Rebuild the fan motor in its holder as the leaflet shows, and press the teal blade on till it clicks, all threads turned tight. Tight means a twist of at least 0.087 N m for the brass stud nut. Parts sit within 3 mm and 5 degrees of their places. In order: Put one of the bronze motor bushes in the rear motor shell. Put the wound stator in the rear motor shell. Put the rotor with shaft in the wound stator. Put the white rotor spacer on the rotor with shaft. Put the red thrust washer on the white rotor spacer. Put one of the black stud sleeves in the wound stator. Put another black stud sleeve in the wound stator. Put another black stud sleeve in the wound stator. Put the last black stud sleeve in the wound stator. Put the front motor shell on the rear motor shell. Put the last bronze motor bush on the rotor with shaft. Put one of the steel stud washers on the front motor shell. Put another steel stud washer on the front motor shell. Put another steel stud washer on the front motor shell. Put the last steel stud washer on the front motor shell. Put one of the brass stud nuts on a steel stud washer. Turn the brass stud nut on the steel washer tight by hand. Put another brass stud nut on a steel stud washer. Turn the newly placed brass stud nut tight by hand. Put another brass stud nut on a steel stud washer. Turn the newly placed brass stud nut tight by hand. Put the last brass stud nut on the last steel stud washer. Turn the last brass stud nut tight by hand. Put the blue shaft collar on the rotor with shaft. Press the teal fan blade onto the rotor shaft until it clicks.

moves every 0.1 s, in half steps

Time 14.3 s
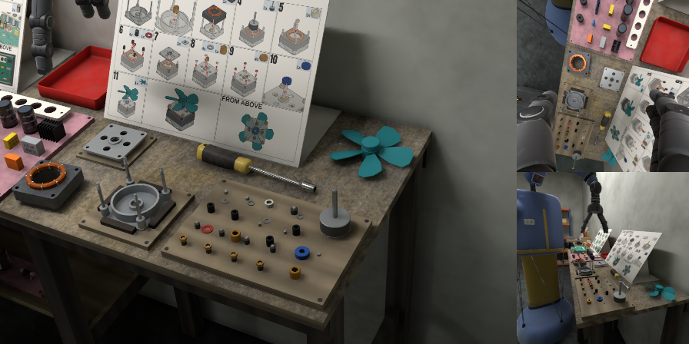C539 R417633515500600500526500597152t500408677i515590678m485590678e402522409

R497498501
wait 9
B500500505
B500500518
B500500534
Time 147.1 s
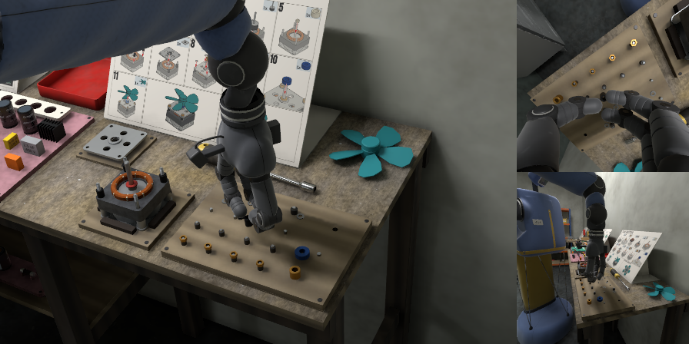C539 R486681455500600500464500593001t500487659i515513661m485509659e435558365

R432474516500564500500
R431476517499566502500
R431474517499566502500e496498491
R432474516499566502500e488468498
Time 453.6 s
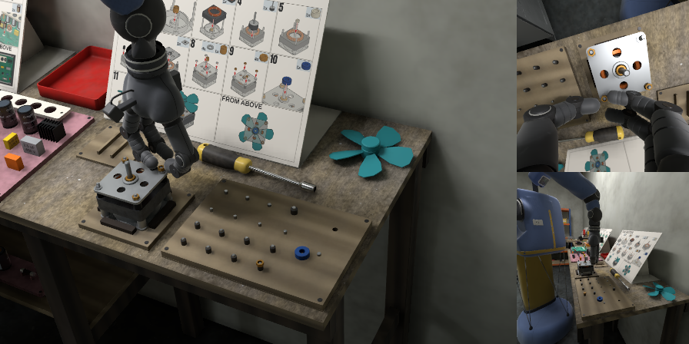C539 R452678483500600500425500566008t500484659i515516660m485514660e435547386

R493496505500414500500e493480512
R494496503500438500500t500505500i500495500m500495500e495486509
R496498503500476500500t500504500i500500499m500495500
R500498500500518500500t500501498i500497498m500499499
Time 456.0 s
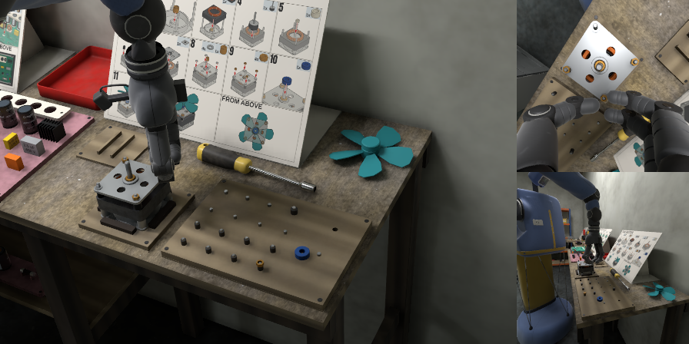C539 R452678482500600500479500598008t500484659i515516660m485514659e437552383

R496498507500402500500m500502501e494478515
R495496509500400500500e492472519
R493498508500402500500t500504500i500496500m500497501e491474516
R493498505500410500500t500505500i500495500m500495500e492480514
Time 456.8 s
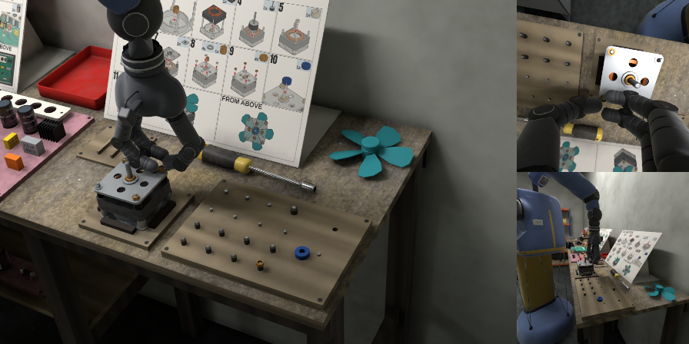C539 R451678484500600500409500542001t500487659i515512661m485509660e434543388

R503498499500580500500t500506495i500494495m500497497e510528485
R504498497500598500500i500493496
R502498496498600499500t500507496i500492496m500497499e511530481
R500498496498600499500
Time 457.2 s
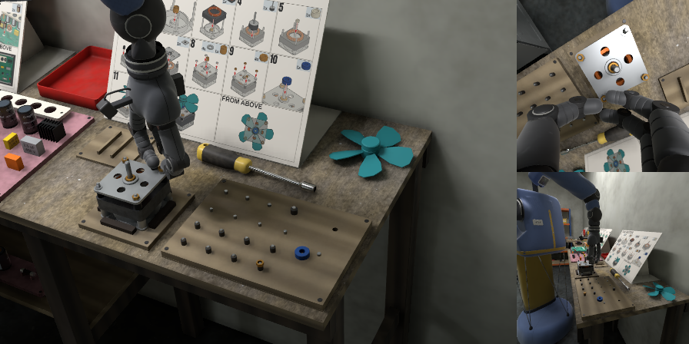C539 R452678483500600500458500591000t500488658i515513661m485506657e436549384

R500498496498600499500i500491496m500498500e509528484
R499498497500598500500
R497498496498598499500e509528484
R497500496498598499500
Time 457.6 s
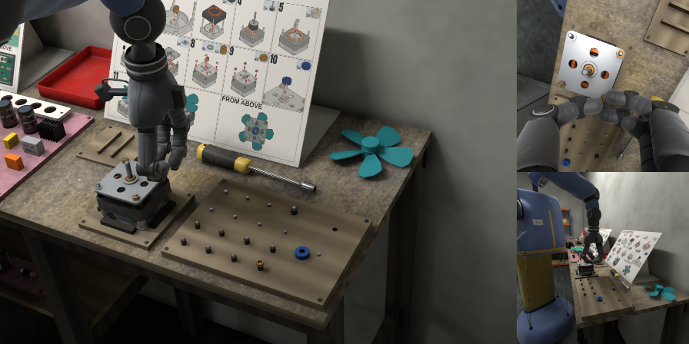C539 R452678481500600500531500595000t500488659i515513661m485504657e438555381

R495500497498592499500t500507496i500490495e507524488
R495500497500584500500
R496500498500566500500t500505498i500493497
R498498499498528499500t500501499i500498499
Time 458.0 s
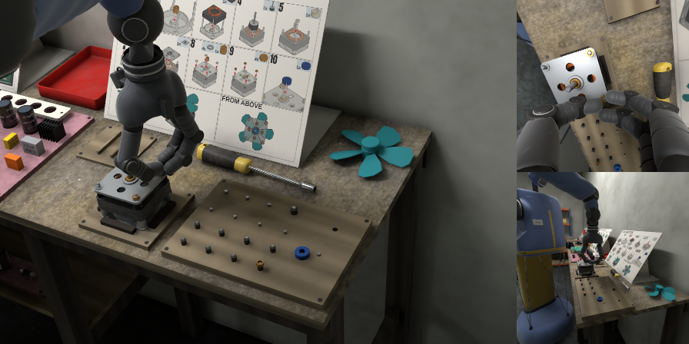C539 R452678480500600500576500565000t500488659i515513661m485504657e439560378

R499498502498488499500t500499500i500501500m500501500e500496504
R502498505500446500500t500497500i500503500m500503500
R501498507500416500500t500496500i500504500m500504500e495482509
R501498507500404500500t500496500i500503500m500504500
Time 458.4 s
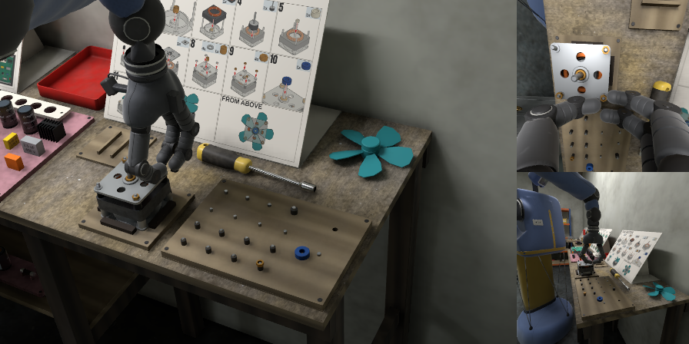C539 R452678481500600500540500592004t500485659i515516661m485507657e438557380

R499498506500400500500i500501500m500507502e493476512
R499498506500402500500i500499499m500506502
R498496508500402500500m500505502e494476515
R497498510501400503500m500503501e493476517
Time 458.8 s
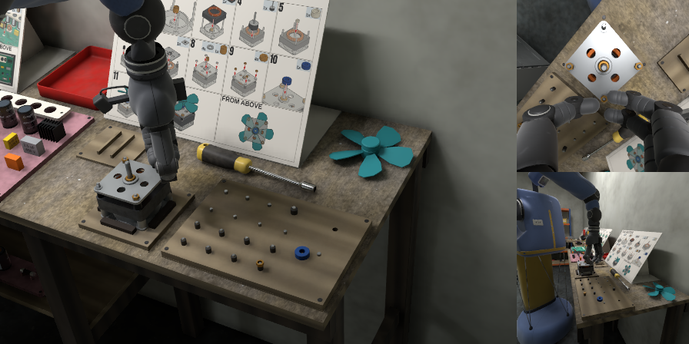C539 R452678482500600500477500597008t500483659i515516661m485513659e437551383

R495496509502400501500e491474516
R494496506500402500500e492476514
R494496506500408500500t500506500i500495500m500496501e494480515
R495498504500416500500e493482512
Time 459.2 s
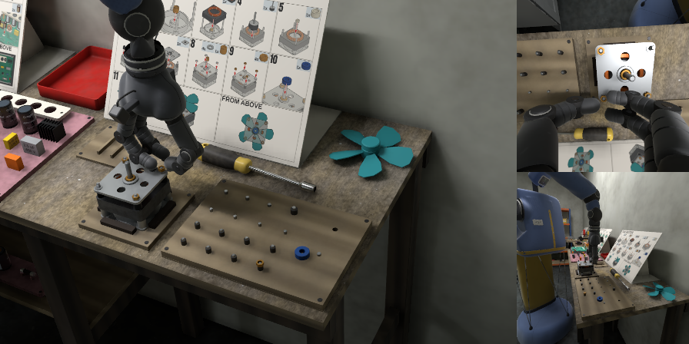C539 R452678484500600500414500550005t500486659i515513660m485513660e435545387

R495498502500444500500i500495500m500495500
R497498501500482500500t500504500i500499500m500495500
R500498500500528500500t500502498i500497498m500499499
R501498498500570500500t500504496i500495496m500498497e509524487
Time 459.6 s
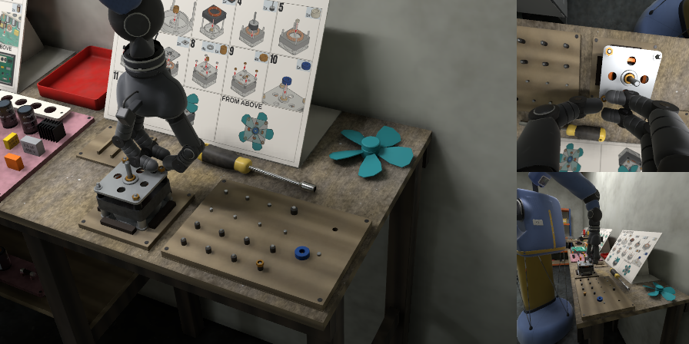C539 R452678483500600500413500549000t500488659i515513661m485509660e434544387

R501498498500592500500t500506495i500492495m500497497
R501498498499598497500e511530483
R502498496499598497500t500507496m500497499
R499498497500600500500i500491496e509530484
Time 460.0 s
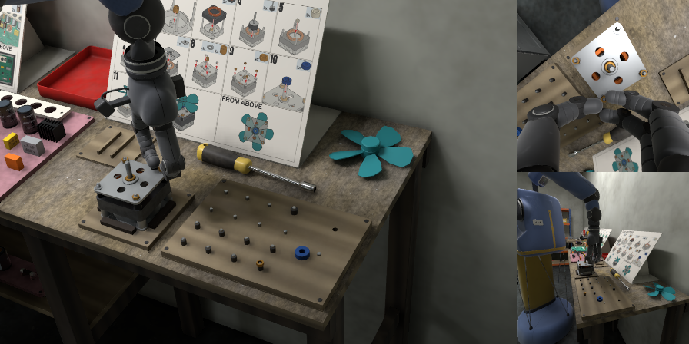C539 R452678482500600500469500595000t500488659i515513661m485505657e436550384

R500498496500600500500
R497498496498598499500
R497498496498596499500e509528487
R497498496500596500500
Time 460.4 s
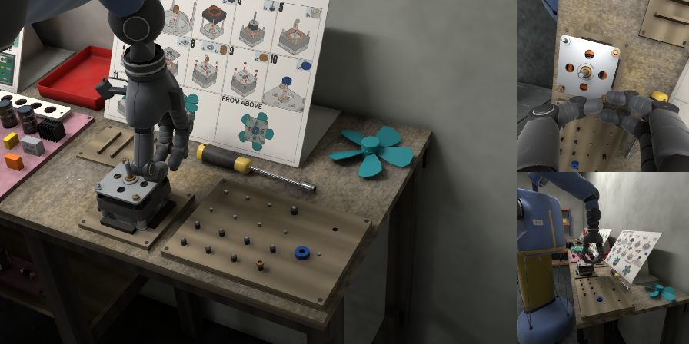C539 R452678481500600500540500592000t500488659i515513661m485505657e438556380

R496498498500588500500e506524489
R496500498498578499500
R498500499498550499500
R500498500500520500500
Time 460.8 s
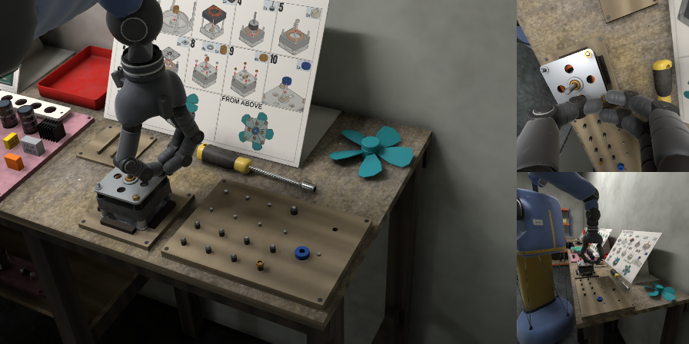C539 R451678481500600500577500563000t500488659i515513661m485505657e439560378

hold
hold
R502498501500492500500t500505497i500494497
R502498501500480500500t500501500i500499500
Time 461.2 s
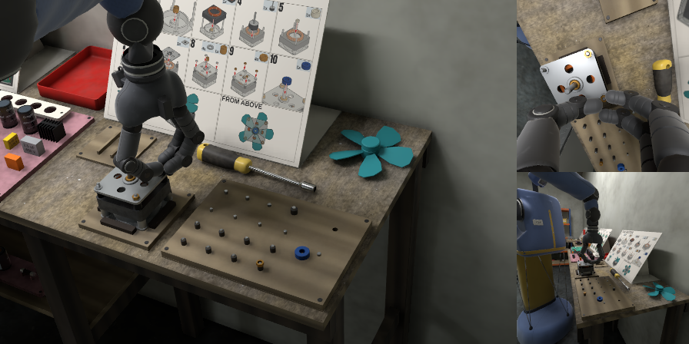C539 R452678480500600500576500565000t500488659i515513661m485505657e439560378

R503498504500448500500t500499500i500501500m500501500e497486510
R503498506500420500500t500497500i500503500m500503500
R502498508500406500500t500496500i500505500m500505500e495478513
R501498507500402500500t500496500i500503500m500506501
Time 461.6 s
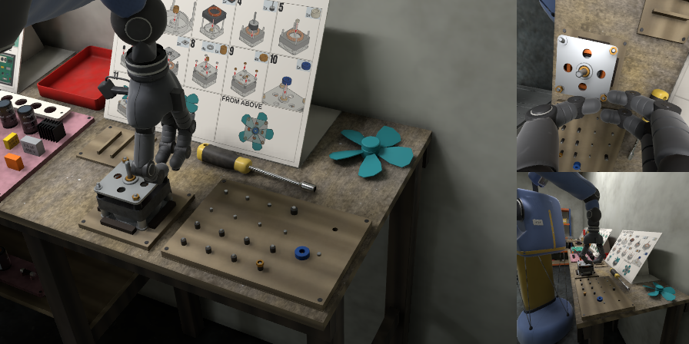C539 R453678481500600500526500597004t500485659i515516661m485508657e438556380

R498498508500400500500i500501499m500506502e494478515
R498498508500400500500i500499499m500505502e494476515
R498496508500402500500m500504502e494476515
R496496507500402500500e492476514
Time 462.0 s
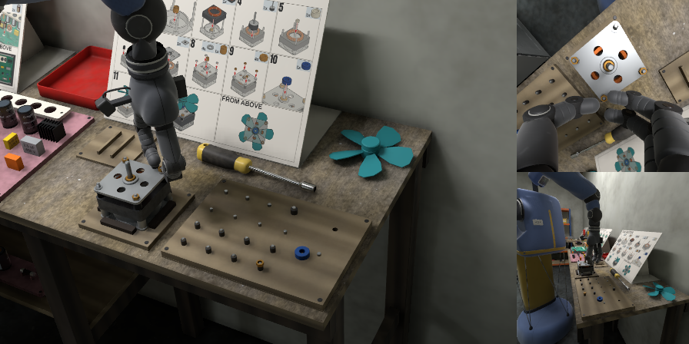C539 R453678483500600500454500589009t500483659i515516661m485514659e436550384

R494496506502400501500e491476513
R493498505502404501500t500506500i500494500m500496501e492478511
R494496506500414500500e493480512
R494498506500438500500i500494499m500495500e496488511
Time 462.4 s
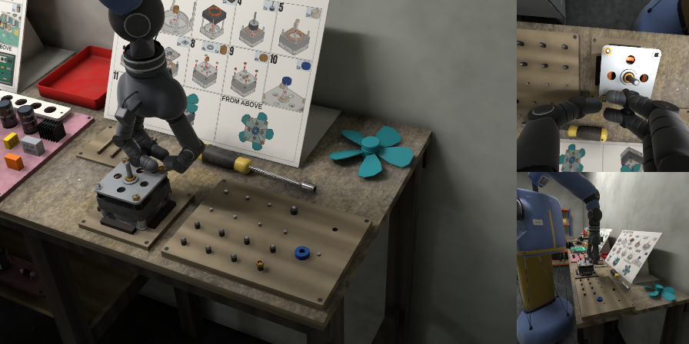C539 R451678484500600500409500541002t500488659i515513661m485511660e434544387

R496498503500476500500t500504500i500499499m500495500
R500498500500518500500t500502498i500497498m500499499
R501498498500560500500t500504496i500495497m500498498
R502498496500588500500t500505495i500492496m500497497e511530483
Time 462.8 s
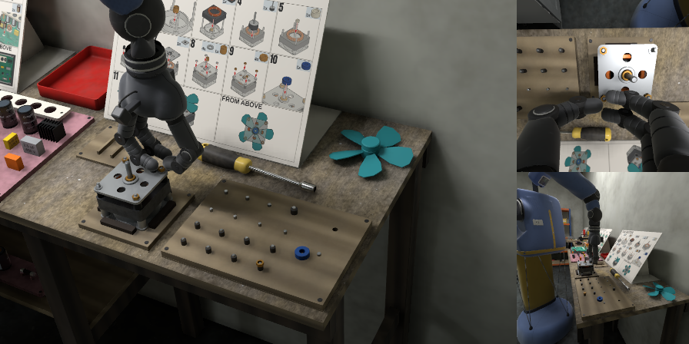C539 R452678484500600500415500553000t500488659i515513661m485508659e435546386

R502498496498600499500t500506495
R502498496498600499500e510530485
R500498496499600497500t500507496i500491496m500498500
R500498496499598497500e509528484
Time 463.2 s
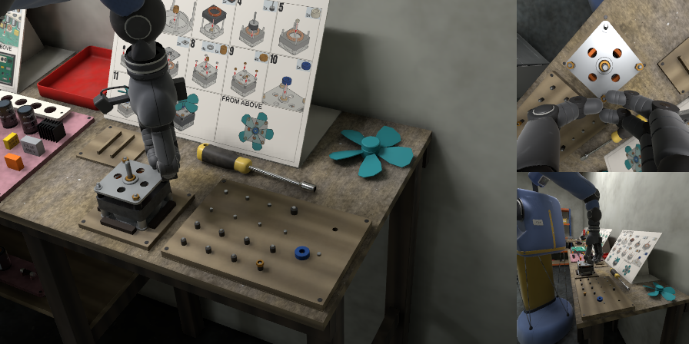C539 R452678482500600500484500599000t500488659i515513661m485505658e437552383

R497498496500598500500m500499500
R497500496500596500500e508528486
R497500496498596499500i500490495m500499499
R496500498498590499500
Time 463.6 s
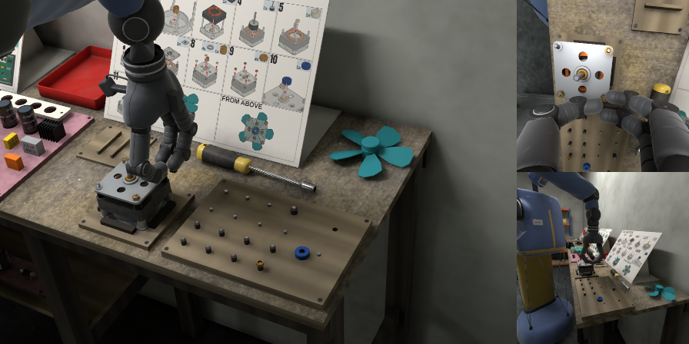C539 R452678481500600500553500585000t500488659i515513661m485504657e438557380

R496500498500582500500m500499500e506524489
R496500498500552500500t500504498i500496498
R499500502500514500500t500501500i500501500m500501500
R501500503500470500500t500498500i500502500m500502500
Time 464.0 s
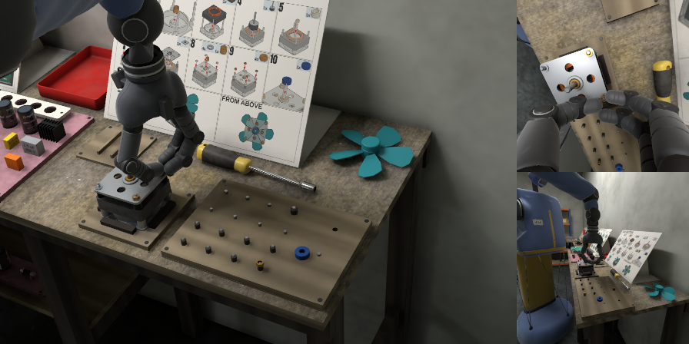C539 R452678480500600500574500568000t500488659i515513661m485504657e439560378

R502498505500430500500t500497500i500504500m500504500
R501496507500408500500t500495499i500505500m500505500e495478518
R501496507500402500500t500496500i500502500m500507501
R500496509500402500500t500498500i500500499m500506502e494476515
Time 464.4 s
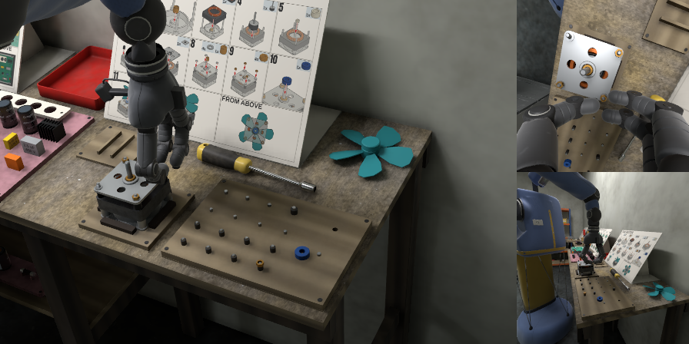C539 R452678482500600500524500597007t500484659i515517661m485509657e438555381

R499498506500402500500i500498499m500505502e493476517
R498498508500400500500
R496498507500400500500m500502501e494478515
R495496509502402501500e491474516
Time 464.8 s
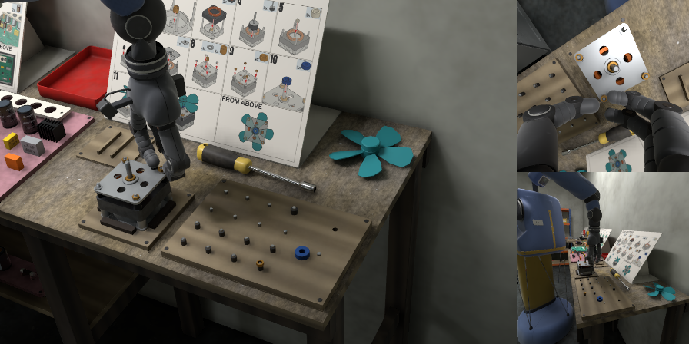C539 R452678483500600500444500583009t500483659i515516661m485514659e436550384

R493496508500402500500t500504500i500496500m500498501e491476516
R493498505500410500500t500506500i500494500m500496501e492480514
R494498503500424500500e494482511
R496498503500460500500t500504500i500499500m500495500
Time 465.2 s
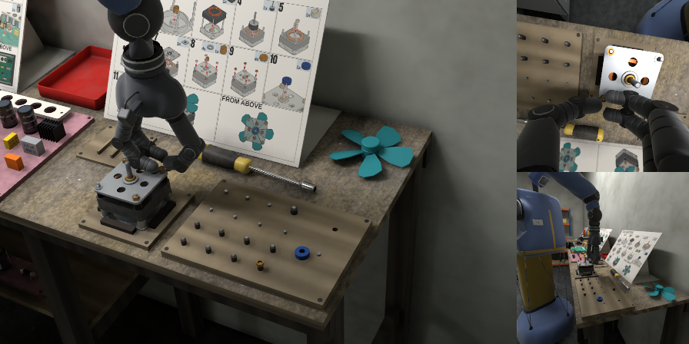C539 R451678484500600500407500536002t500487660i515512662m485511661e434544388

R499498502500500500500t500501498i500498498m500499499
R500498500500546500500t500503497i500495497m500498498
R503498499500580500500t500505495i500493495m500497497e510528485
R504498497500596500500t500507496i500492496m500496498
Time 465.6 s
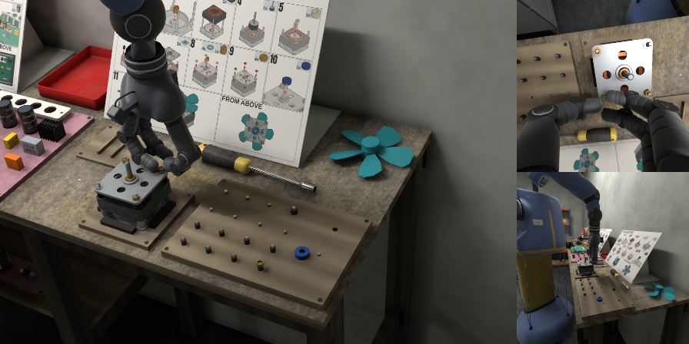C539 R452678483500600500428500569000t500488658i515513661m485508658e435547386

R502498496498598499500t500507496e511530481
R500498496498600499500i500491496
R499498497498600499500t500507496m500498500e509528484
R497498496498600499500
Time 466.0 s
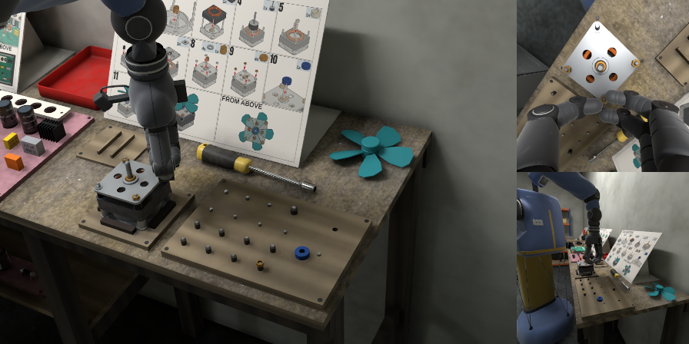C539 R452678482500600500485500599000t500488659i515513661m485505658e437553382

R497498496498598499500e509528484
R497498496498596499500
R496498495499594497500e506526485
R496498498501584498500t500508496i500490495
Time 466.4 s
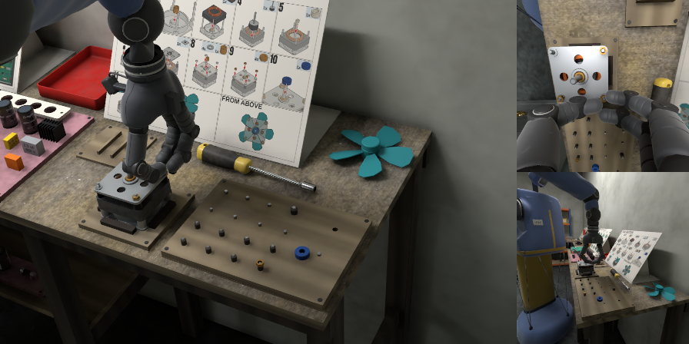C539 R452678481500600500561500579000t500488659i515513662m485504658e438558379

R496498498500566500500t500505497i500493497e499500497
R497498501500528500500t500501499i500498499
R499498502498488499500t500499500i500501500m500501500
R503498504500446500500t500497500i500503500m500503500e497488510
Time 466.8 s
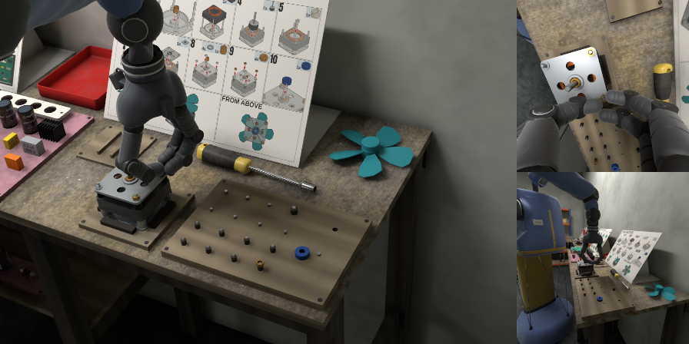C539 R452678481500600500572500569000t500488659i515513662m485504658e438557379

R502498505500416500500t500496500i500505500m500504500
R501498507500404500500t500496500i500504500m500508501e494478515
R500498509500402500500i500501499m500507502
R500496509500402500500i500499499m500506502e493476517
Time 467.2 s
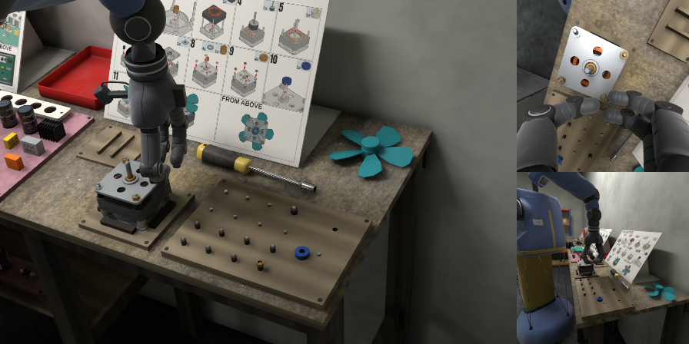C539 R452679482500600500504500600008t500483659i515517661m485512659e437552382

R498498508499400502500e493474517
R496496507500400500500i500499499m500502501e491476516
R494498506502402501500e492478514
R494496506502402501500e491476516
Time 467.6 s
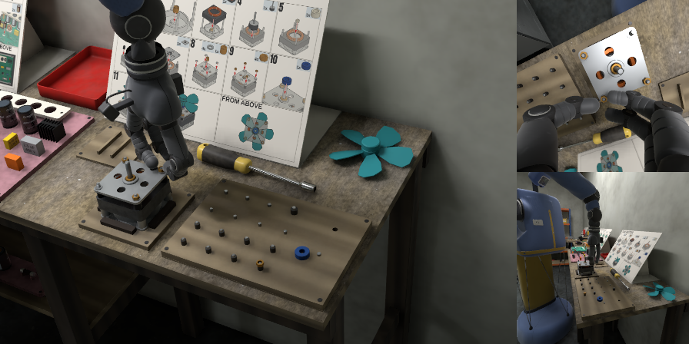C539 R452678483500600500435500576009t500483659i515516660m485514660e435546386

R494496506500406500500t500506500i500495500m500495501e491478516
R493498505500416500500m500495500e492482514
R495498504500444500500i500495500m500495500
R498498504500484500500t500500499i500499499m500498499
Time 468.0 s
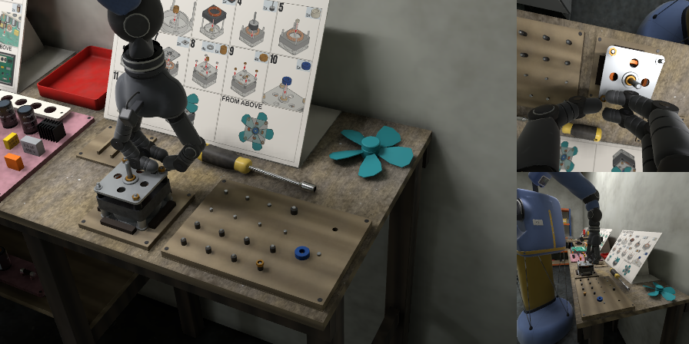C539 R451678484500600500406500535001t500487660i515513661m485510660e433541389

R500498500500528500500t500502497i500497498m500498499
R501498498500568500500t500505496i500495497m500497498e510524485
R502498496500592500500
R502498496498600499500i500494497m500497498e512532482
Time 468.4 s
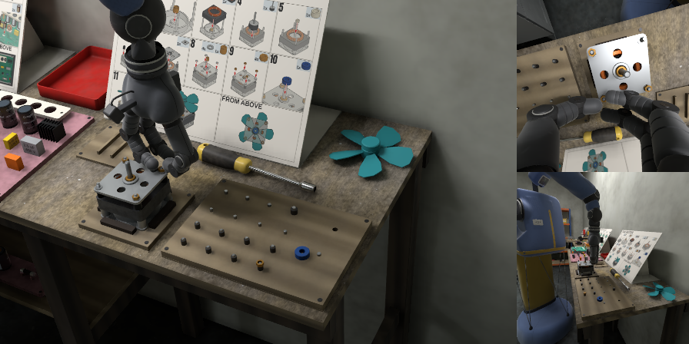C539 R452678483500600500436499577000t500488659i515513661m485507659e434545387

R502498496498600499500t500506496i500493496
R499498497498598499500m500498499e510530485
R497498496499598497500t500507496i500492496m500498499
R497498496499598497500e509528484
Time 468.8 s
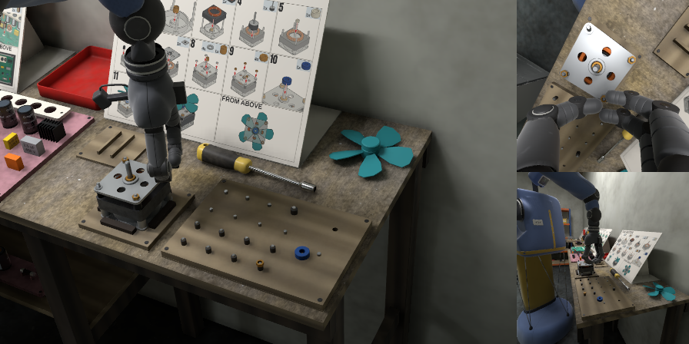C539 R452678482500600500505500600000t500488659i515513661m485505657e436551383

R497498496500598500500
R497498496500596500500e508528486
R495498497500588500500
R496498498498578499500
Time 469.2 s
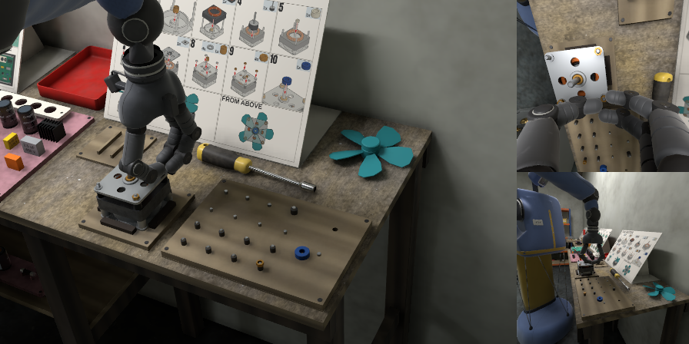C539 R452678481500600500567500574000t500488659i515513661m485504657e438556380

R496498498498550499500e505514496
hold
R499500502500502500500
hold
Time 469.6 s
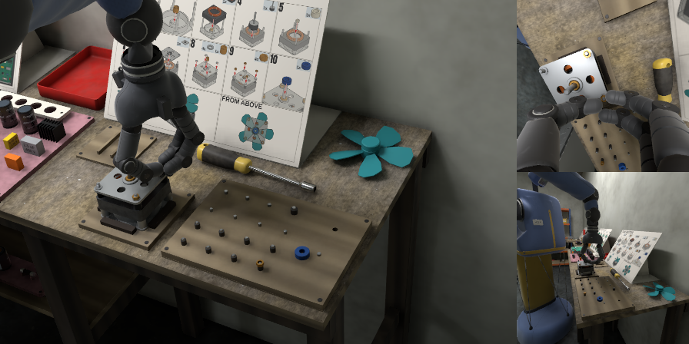C539 R452678480500600500578500563000t500488659i515513661m485504657e438557379

Rt500506497m500499500
R499498502500494500500t500503499i500497499
R501498503500484500500t500499500i500501500m500501500
R503498504500456500500t500498500i500502500m500503500e497490505
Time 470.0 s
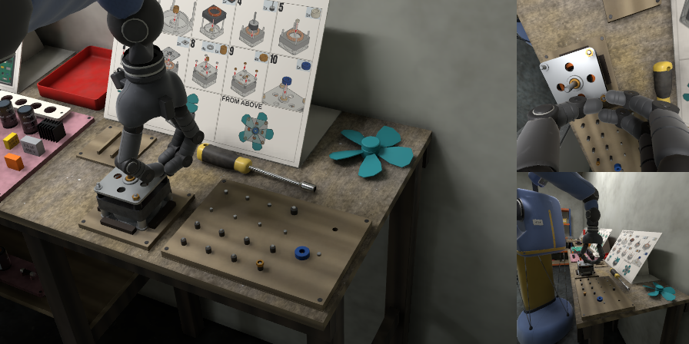C539 R452678481500600500571500570000t500488659i515513661m485504657e438557379

R502498505500426500500t500496500i500504500m500504500
R501498507500410500500t500496500m500507501e495480513
R501498507500402500500i500501500m500507502
R500496509500400500500i500499499m500506502e494476515
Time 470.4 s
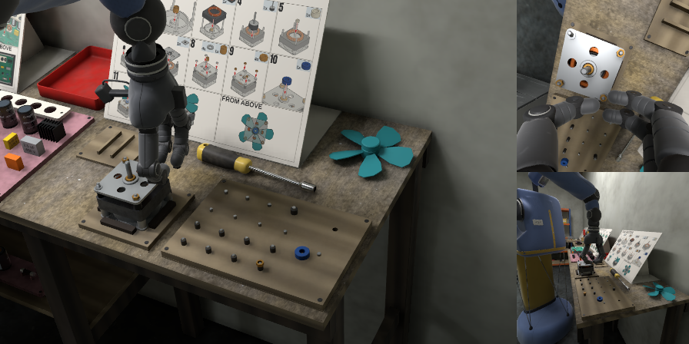C539 R453678482500600500511500599008t500484659i515516661m485511658e437553382

R499498506500402500500m500504502e493476517
R498496508500402500500
R496498507499402502500m500502501e492478514
R493498508501400503500e490474518
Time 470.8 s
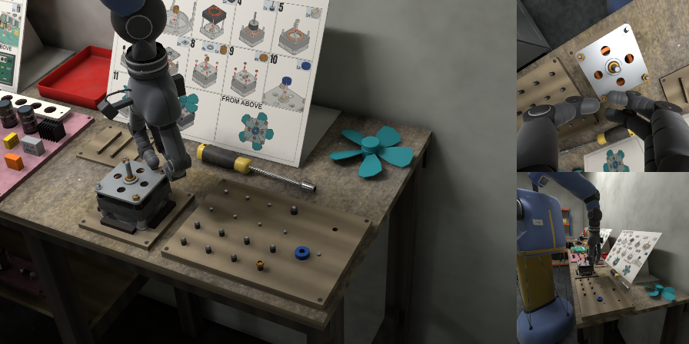C539 R452679483500600500441500581009t500483659i515515660m485514660e435547386

R494496506502402501500t500506500i500495500m500495500e490474515
R493496505500412500500m500495500e492478511
R494498503500430500500i500495500m500495500e494484511
R496498503500468500500t500500499i500501499m500495500
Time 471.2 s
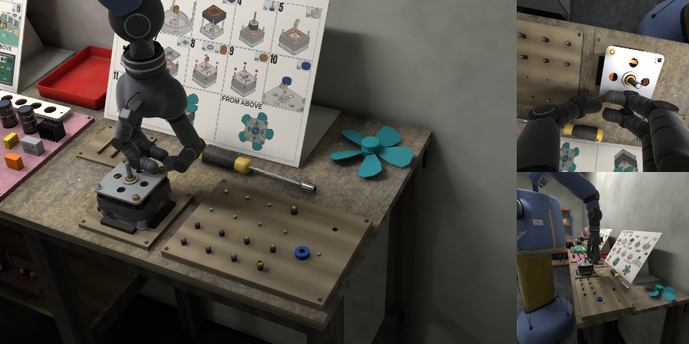C539 R451678484500600500407500538001t500487660i515513661m485510660e433541389

R499498502500510500500t500502498i500498498m500499499
R502498501500554500500t500504496i500496497m500499498
R503498499501584498500t500504497e511530483
R502498496499596497500i500495498m500499499
